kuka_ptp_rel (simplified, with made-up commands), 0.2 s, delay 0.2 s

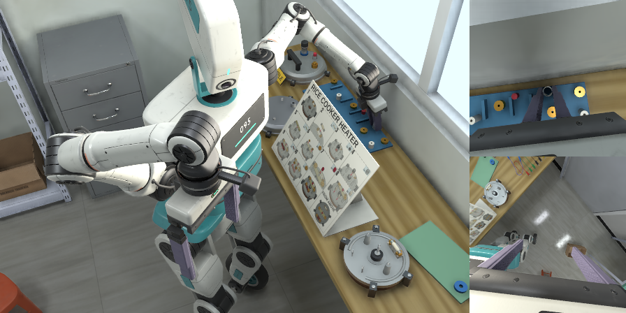R joints 1 141 24 78 -39 115 -169, 326 -390 550, 0 0 -100, 0 -100 0, 128. L joints 98 104 -124 106 -116 58 -115, 312 600 26, 17 22 -96, 79 -61 0, 23. Torso joints 395. Base. Camera 674 -769 1299, -41 56 -72, 84 54 -6

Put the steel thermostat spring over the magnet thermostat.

R: PTP_REL {A1 -0.11, A2 0.03, A3 0.01, A4 -0.07, A5 0.00, A6 -0.02, A7 -0.03}
L: PTP_REL {A1 0.59, A2 -0.82, A3 4.04, A4 2.96, A5 0.93, A6 5.48, A7 1.79}
L: GRIP(20.7)
